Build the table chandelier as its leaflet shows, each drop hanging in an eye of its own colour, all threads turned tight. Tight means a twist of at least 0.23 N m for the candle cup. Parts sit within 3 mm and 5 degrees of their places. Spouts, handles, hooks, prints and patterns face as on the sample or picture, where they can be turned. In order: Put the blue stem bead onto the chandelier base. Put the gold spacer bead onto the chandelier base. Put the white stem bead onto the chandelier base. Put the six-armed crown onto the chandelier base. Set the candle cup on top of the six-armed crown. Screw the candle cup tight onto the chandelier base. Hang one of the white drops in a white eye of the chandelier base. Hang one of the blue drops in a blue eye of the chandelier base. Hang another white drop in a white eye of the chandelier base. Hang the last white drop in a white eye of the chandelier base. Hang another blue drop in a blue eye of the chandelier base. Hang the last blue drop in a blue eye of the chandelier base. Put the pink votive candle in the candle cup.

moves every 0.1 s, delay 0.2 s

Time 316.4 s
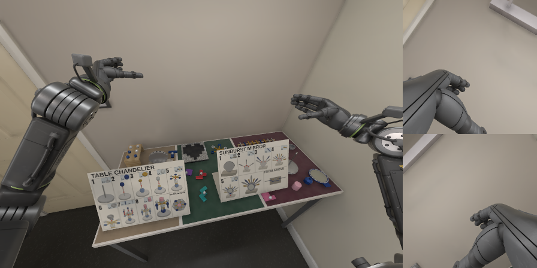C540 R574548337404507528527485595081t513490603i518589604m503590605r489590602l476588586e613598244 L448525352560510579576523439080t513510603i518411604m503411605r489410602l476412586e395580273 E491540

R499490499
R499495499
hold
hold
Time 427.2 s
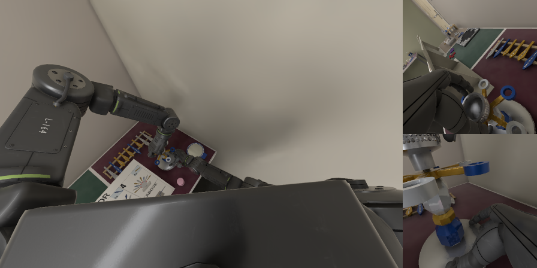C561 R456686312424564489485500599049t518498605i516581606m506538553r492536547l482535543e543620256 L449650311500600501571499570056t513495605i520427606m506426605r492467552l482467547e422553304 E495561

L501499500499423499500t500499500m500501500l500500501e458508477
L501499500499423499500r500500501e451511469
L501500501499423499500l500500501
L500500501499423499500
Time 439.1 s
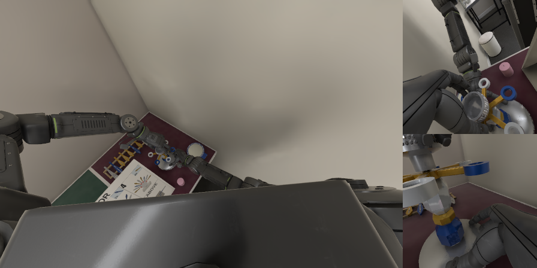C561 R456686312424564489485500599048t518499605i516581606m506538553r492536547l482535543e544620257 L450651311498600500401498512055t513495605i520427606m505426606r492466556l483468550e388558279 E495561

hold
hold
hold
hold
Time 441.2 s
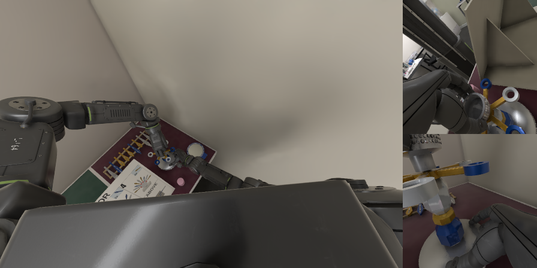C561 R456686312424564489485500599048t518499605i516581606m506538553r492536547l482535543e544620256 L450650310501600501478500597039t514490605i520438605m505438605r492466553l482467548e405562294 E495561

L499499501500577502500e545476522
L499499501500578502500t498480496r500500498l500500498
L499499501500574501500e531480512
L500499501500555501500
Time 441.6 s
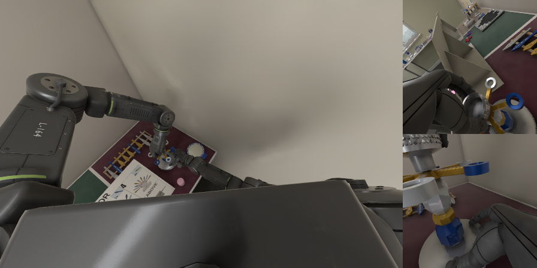C561 R456686312424564489485500599048t518499605i516581606m506538553r492536547l482535543e544620256 L450651310501600500547499588038t515489605i520438605m505438605r492467551l483467546e420555303 E495561

Lt498481497r500499498l500499499
hold
hold
hold
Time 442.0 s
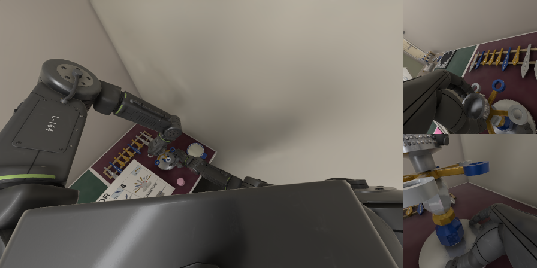C561 R456687312424564489485500599048t518499605i516581606m506538553r492536547l482535543e543620257 L449651311500600500594500533038t513489605i520437605m505438606r492466549l482467544e427551306 E495561

L501499499501501499500
hold
hold
hold
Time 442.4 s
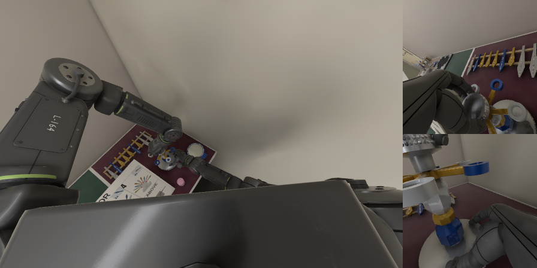C561 R456687312424564489485500599048t518499605i516581606m506538553r492536547l482535543e544620257 L449651311499600500596501529038t513489605i520437605m505437606r492466548l482466543e428550306 E495561

L501499499500498500500t499486498i499507499m501509498r500499499l500499500
L501499499500497500500t500495500i500503500m500503500r500499500
Lt500501500i500499500m500499500r500501500l500501500
L500499499501497499500t500501500i500499500r500501500l500501500
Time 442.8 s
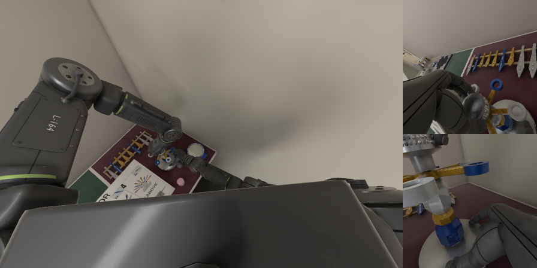C561 R456687312424564489485500599048t518499605i516581606m506538553r492536547l482535543e544620257 L449651311500600500596500529039t513489605i520437606m505437606r492465548l482466543e428550306 E495561

L500499499501493499500t500502500i500499500m500499500
L500499499501485499500t500503500i500498500m500498500
L500499498500466500500t500505500i500494500m500493500r500500501l500500501
L500500498500448500500t500505500i499490499m500491499r500500503l500500503e483512494
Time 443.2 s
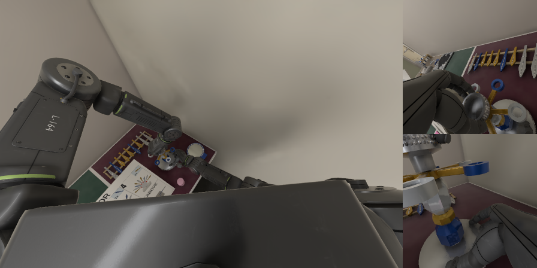C561 R456687312424564489485500599048t518499605i516581606m506538553r492536547l482535543e543620257 L449651311500600500594500533043t513491605i520435606m505435606r492466548l482467543e427550306 E495561

L501500499500434500500t500502500i500493500m500493499r500500506
L501500499500427499500i500497500m500497500l501501504e472514489
L501500499499424499500m501500500
L501499500499423499500m500501500r500500502l501500503
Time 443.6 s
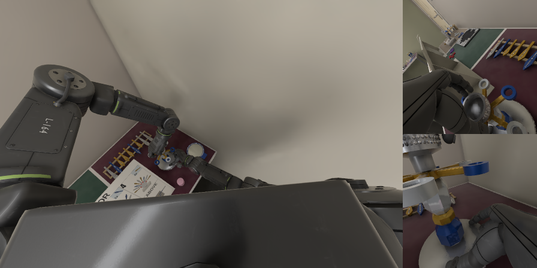C561 R456686312424564489485500599048t518499605i516581606m506538553r492536547l482535543e543620256 L449650310500600501572500570056t513495605i520426605m505427606r492466551l482467546e423553304 E495561

L501499500500423499500l500500502e459509478
L501499501500423500500r500500502e452512469
Rt495513501i497487501 L501500501500423500500l500500501
L500500501499423499500
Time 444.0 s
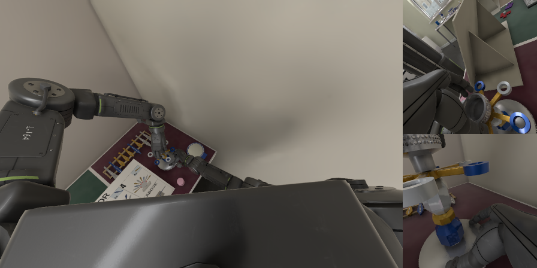C561 R456686312424564489485500599048t518499605i516581606m506538553r492536547l482535543e544620256 L450650310500600500499500600055t513495605i520426606m505427605r492466554l482467549e411556299 E495561

L500500501500423499500
L500499501500423499500
L500499501500423499500
L500499501501426499500e466497459
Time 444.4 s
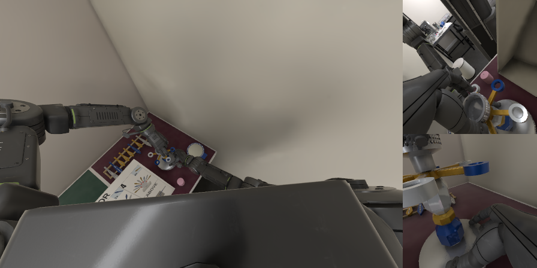C561 R456686312424564489485500599048t518499605i516581606m506538553r492536547l482535543e544620256 L450651310499600500420499559055t513495605i520426606m505427605r492466556l482467550e396559288 E495561

L501498500501445498500
hold
hold
hold
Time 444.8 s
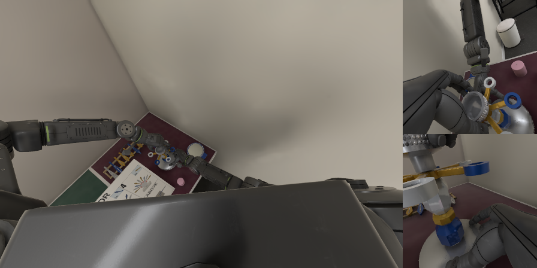C561 R456686312424564489485500599048t518499605i516581606m506538553r492536547l482535543e544620257 L450651311498600500400498492055t513495605i520426606m505427605r492466556l482467550e385558276 E495561

hold
Rt495514501i497486501
hold
Lt500498500i500501500m500503500
L500500500500501500500t500496500i500503500m500505500
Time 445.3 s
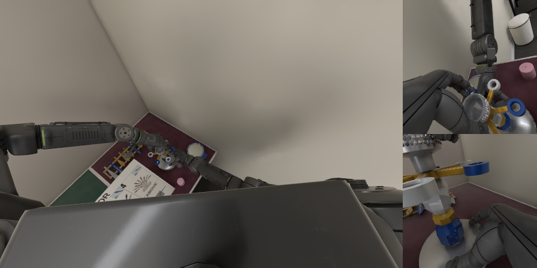C561 R456686312424564489485500599048t518499605i516581606m506538553r492536547l482535543e544620257 L450650311500600500401500485055t513495605i520426606m505427605r492466556l482467550e384558274 E495561

Rt496515501i498484501 L500500500500503500500m500505500
Lt499496500i500503500m500505500
L500500500500503500500t499496500i500504500m500505500
L500500500500506500500t499501500m500505500
Rt495516500 L500500500500514500500i500504500m500505500
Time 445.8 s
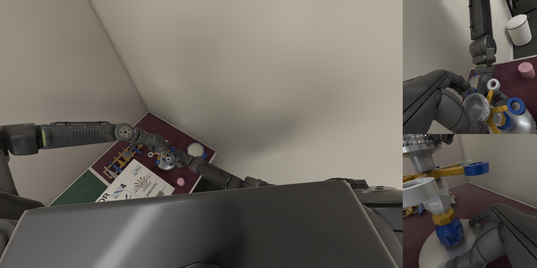C561 R456686312424564489485500599048t518499605i516581606m506538553r492536547l482535543e544620257 L450650311500600500401500487047t513491605i520430606m505433606r492466556l482467550e384559274 E495561

Ri497483501 L501500500500533500500i500505500m500505500
L501500499500552500500i500505500m500500499e518513520
L501500498500566500500i500506500
Rt495513501i497486501 L500499498500573500500t500497499i500502499m501503499e536508539
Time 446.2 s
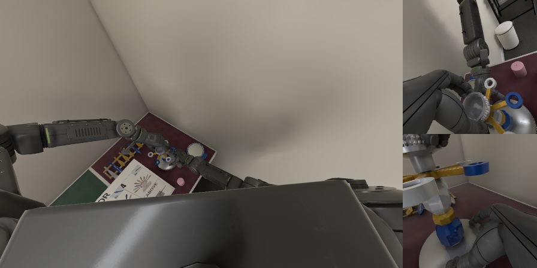C561 R456686312424564489485500599047t518499605i516581606m506538553r492536547l482535543e544620257 L450650311500600500400500500044t512492605i520434606m505437606r492466556l482467550e385560275 E495561

Rt495510501i497489501 L500499498500576500500t501490499i499505499m500507499r500500498l500500499
Rt495508501i497491501 L499499499499577500500t501483498i499508498m500510498r500500497l500500498e545501542
Rt495507501i497492501 L499499499499577500500t501483498i499509499m500510498l501500498e549492543
Rt495508501i497491501 L499499499500577501500t501481497i499510498m500511497r500500497l501500498e553482543
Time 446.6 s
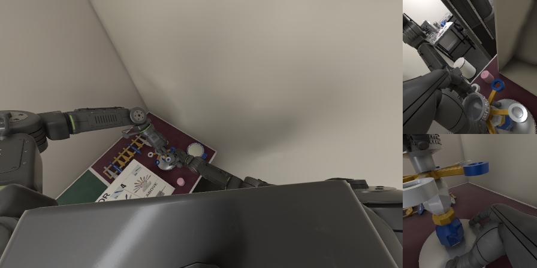C561 R456686312424564488485500599047t518500605i516581606m506538553r492536547l482535543e544620257 L450651310500600501433500574040t513490604i520437605m505438605r492466555l482467550e394564284 E495561

Rt495511501i498488501 L499499500500577501500i499510498l501500498e551478537
Rt495514500i498485500 L498499501500577501500r500500498l500500498e553474534
Rt495516500i498483500 L498499501500577501500t500481497r500500498l500500498e548476527
L498499501500577501500
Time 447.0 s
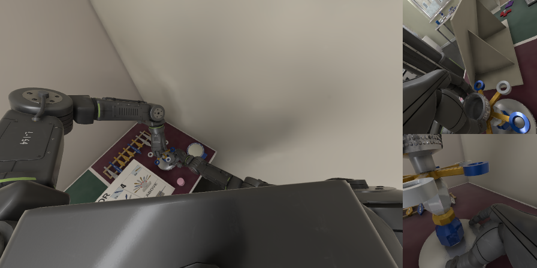C561 R456686312424564488485500599047t519500605i516581606m506538553r492536547l482535543e544620256 L450651310501600500508499600038t513489604i520438605m505439605r492466552l483467547e409560297 E495561

Rt495513501i498485501 L498499501501577501500t499482497r499500498l500500498e536479516
Rt494509501i497489501 L499499502501574501500
Rt494506501i497492501 L500499501501555501500
Rt494504500i497494501m500500501r500500501l500500501 Lm500511497r500499498l500499499
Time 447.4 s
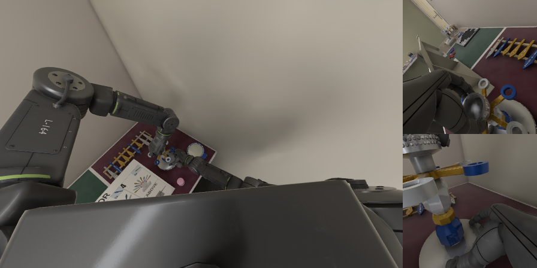C561 R456686312424564489485500599047t519500605i516581606m506538553r492536547l482535543e544620257 L449651310501600500578499562038t512489604i520438605m505439605r492466550l482467545e422554304 E495561

Rt494502500i497495501m500500502r500500502l501499502 L501499500500514500500
Rt494504500i497494501m500499503
Rt494505500i497493500
Rm500500501
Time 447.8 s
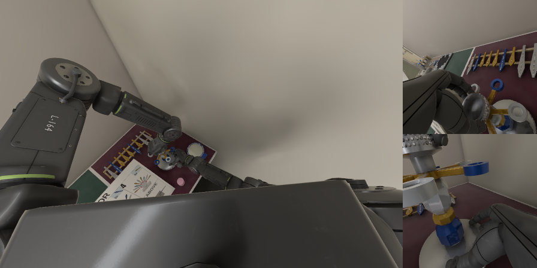C561 R456686312424564489485500599047t519500605i516581606m506538554r492535548l482534544e544620257 L449650311500600500596500529038t512489604i520438605m505438605r492466548l482466544e427550306 E495561

Ri497492500m500500499 Lt501486499i500507499m500509498r500499500l500499500
Rt494504501i497494501 L501499500501498500500t500495500i500503500m500503500
Rt494503501i497496501m500500501r500500501 L501499500501497500500t500501500i500499500m500499500r500501500l500501500
Rt494502500i497497500r500499502l500500501 Lt500501500r500501500l500501500
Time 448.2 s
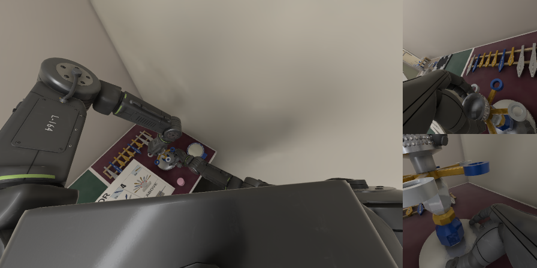C561 R456686312424564489485500599047t519500605i516581605m506537555r492535549l482534545e544620256 L449650311500600499596500528039t512489604i520437605m505438606r492465548l482466543e427550306 E495561

Rt494501500m500500503l500500502 L500500499501497499500t500502500i500498500m500499500
Rt494505500i497493501 L500500499500493499500t500503500i500498500m500499500
Ri497493501m499500500l500499500 L500499499500485499500t501505500i500494500m500493500r500500501l500500501
Rt494503500i497495501m500500499r500500499l500500499 L501499499500466500500t501505500i500492500m500489499r500501502
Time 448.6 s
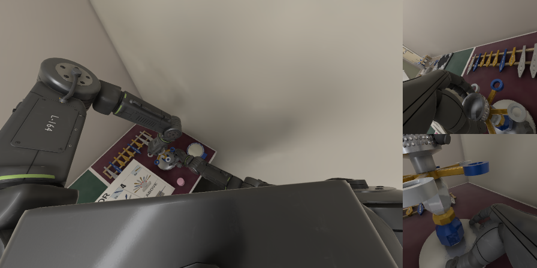C561 R456686312424564489485500599047t519500605i516581605m506537557r492535551l482534546e544620256 L449650311500600500595500530042t511491605i520435606m505436606r492466548l482467544e427550306 E495561

Rt494502500i497496500 L501500499500448500500t501502500m500492499r500499504l501501504e482511493
Rt494501500i497497500m500500501r500500501l500500501 L501500498500434500500m500497499r500500504
Rt494500500 L501500499500427499500r500500503e472513488
Ri497498500m500500502 L501500499500425499500r500501503
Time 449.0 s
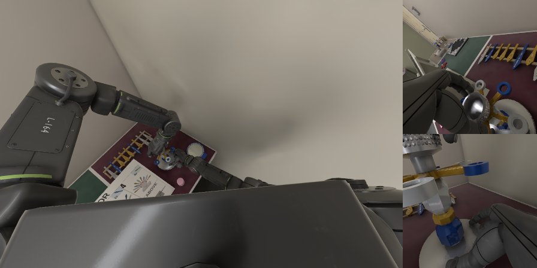C561 R456686312424564489485500599046t519500605i516581606m505537557r492535550l482534545e544620256 L449650311500600501578500563056t512495605i520427606m505426605r492466551l482467546e424552305 E495561

Rt494500500m500500502r500500502l501500501 L501499500500424499500r500500502l500500502
Ri497499500l501500501 L501499500499423499500r500500502e458508477
L501499500499423499500
Rt494499500m500500501l500500501 L501500501499423499500r500500501l500500501e451509465
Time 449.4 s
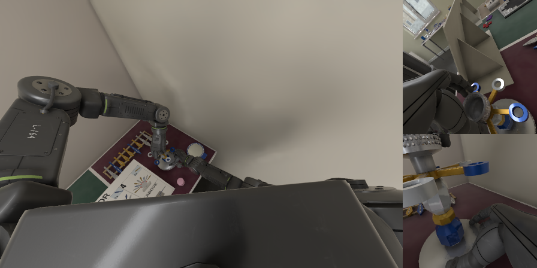C561 R456686312424564489485500599047t519500605i516581606m505537559r492534552l482533547e544620256 L450650310500600501509499600055t512495605i520427606m505427605r492467554l482468548e414556300 E495561

Rr500500501 L501499501499423499500
Rm500500501 L500499501500423499500
L500499501500422499500
Rl500500501 L500499501500422499500
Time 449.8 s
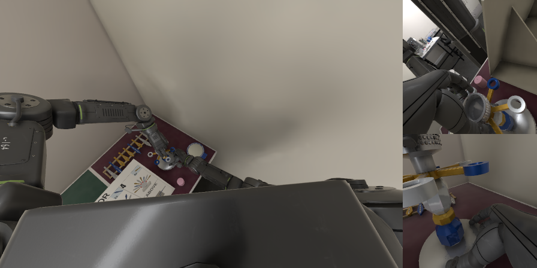C561 R456686312424564489485500599047t519500605i516581606m505537560r492534553l482533548e544620256 L450650311500600500433500575055t512495605i520427606m505427605r492467555l482468550e400558291 E495561

L500499501500426499500e467497460
L501498500500446498500
L502498499501468497500
Rm500500501
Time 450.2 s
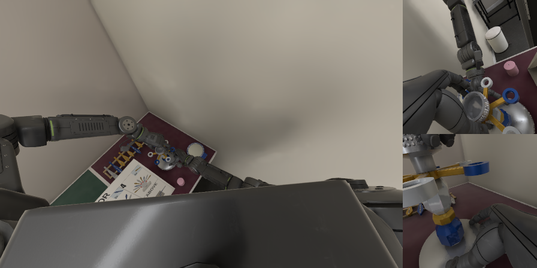C561 R456686312424564489485500599047t519500605i516581606m505537561r492534554l482533549e544620256 L450651311498600500400498503055t512495605i520427606m505427605r492467555l482468550e387558279 E495561

hold
hold
L501499500500500500500
hold
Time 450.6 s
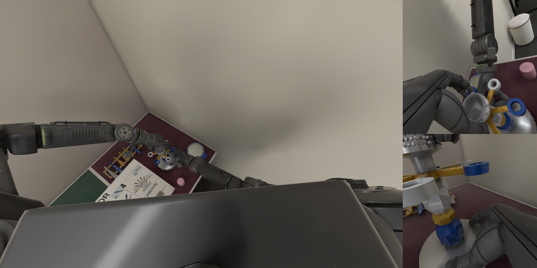C561 R456686312424564489485500599047t519499605i516581606m505537561r492534554l482533549e544620257 L450650311501600500401501484055t512495605i520427606m505427605r492467555l482468550e384558275 E495561

hold
L501500500500502501500t500498500i500502500m500503500
L501500499500503501500t500495500i500504500m500505500
hold
L500500499500503501500t500496500i500504500m501505500
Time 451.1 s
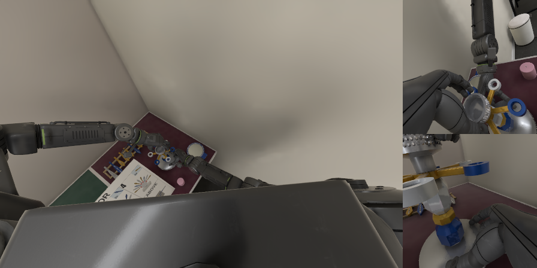C561 R456686312424564489485500599047t519499605i516581606m505537561r492534554l482533549e544620256 L450650311501600500401501484055t512495605i520427606m505427605r492467555l482468550e384558275 E495561

L500500500500507500500t500496500i500505500m501505500
L500500500500515500500t500501500i500505500m500505500
L501500499500533500500i500505500m500505500
L501500498500551500500i500506500m500502500e519513521
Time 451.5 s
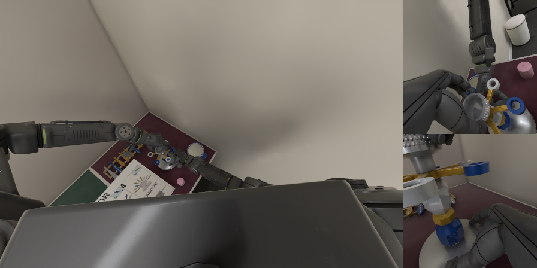C561 R456686312424564489485500599047t519499605i516581606m505537561r492534554l482533549e544620256 L450650311499600500401500489045t513490605i520432606m506433605r492467555l482468550e384558275 E495561

L501500498499566500500t500499500i500501500m500501500
L501499498499573500500t500492499i499503499m500503499
L500499498499576500500t501485498i499507498m500506498r500500498l501499498e541507540
L500499499499576500500t501481497i499509498m500508498
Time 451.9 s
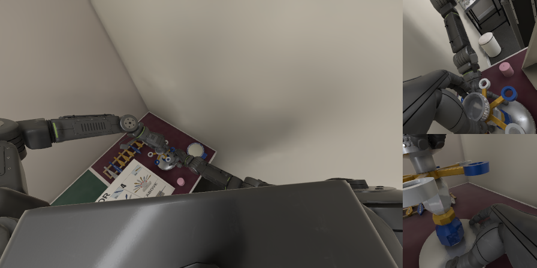C561 R456686312424564489485500599047t519499605i516581606m505537561r492534554l482533549e544620257 L450651311499600501405499532043t513492605i520436606m505436605r492467555l482468550e389562279 E495561

L500499499499577500500r500500497e549492542
L500499499499577501500t501481497i499510499m500509498l500500498e553483542
L499498499500577501500r500500498l500500498e552478538
L499498500500577501500r500500498e552475533
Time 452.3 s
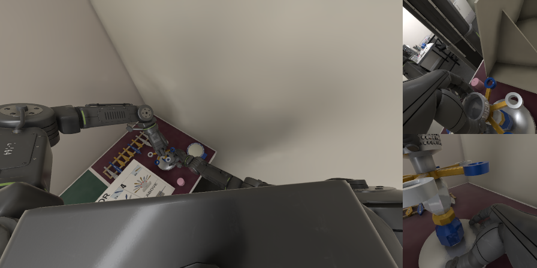C561 R456686312424564489485500599047t519499605i516581606m505537561r492534554l482533549e544620256 L450651310500600501458500591039t513489604i520437605m505438605r492466553l483467548e401564291 E495561

L498499500500577501500r500500498l500500498e551474528
L498499501500578502500
L498499501500578502500t499481497i499510498r500500498l500500498e537479516
L499499501500574501500
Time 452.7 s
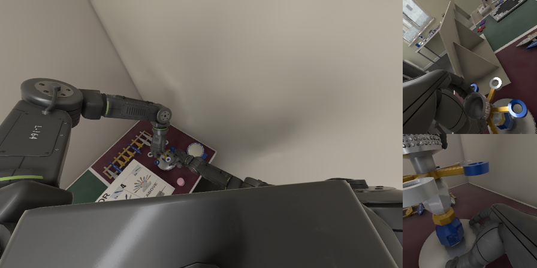C561 R456686312424564489485500599047t519499605i516581606m505537561r492534554l482533549e544620256 L450651310501600500538499593039t514489604i520437606m505438605r492467551l482467546e417557301 E495561

L499499501500554501500e522485508
L500499501500532500500t501481497r500499499l500499499
hold
L500499500500505500500t501483497i499509498
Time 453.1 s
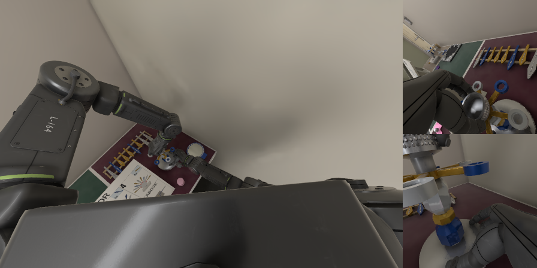C561 R456686312424564489485500599047t519499605i516581606m505537561r492534554l482533549e544620256 L449651311500600500592500540039t512489604i520437606m505438605r492467549l482467544e426551306 E495561

Lt501485498i499508498m500508498r499499499l500499499
Lt502483497i499509498
Lt501486498i499507499m500507498
L500499500500498500500t500495500i500503500m500502500r501500500
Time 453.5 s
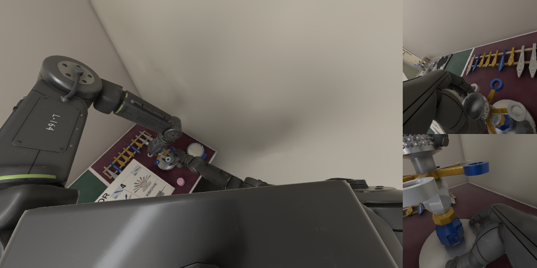C561 R456686312424564489485500599047t519499605i516581606m505537561r492534554l482533549e544620256 L449650311500600500596500528039t512489604i520437605m505437605r492465548l482465543e428549306 E495561

L500499500500497500500t500501500i500499500m500499500r501501501l500501501
Lt500501500i500499500m500499500
L500499500500497500500t500502500i500498500m500498500
L500499499500493500500t500502500i500498500m500498500
L500499499500486500500t501505500i500493500m500493500r500500501l500500501
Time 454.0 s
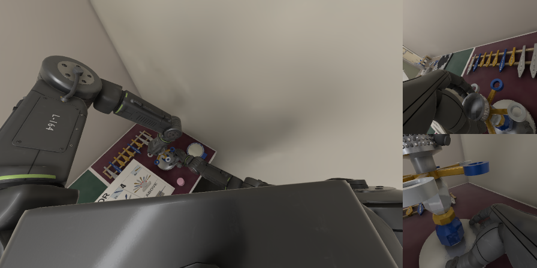C561 R456686312424564489485500599047t519499605i516581606m505537561r492534554l482533549e544620256 L449650311500600500595500530042t512490605i520436606m505436606r492466548l482465543e428549306 E495561

L500499499500467500500t501505500i500492500m500492500r499500503l501501502
L500500498500448499500t501502500r499501503l501501504
L500500498500434499500r499500505e474515490
L501500499500427499500
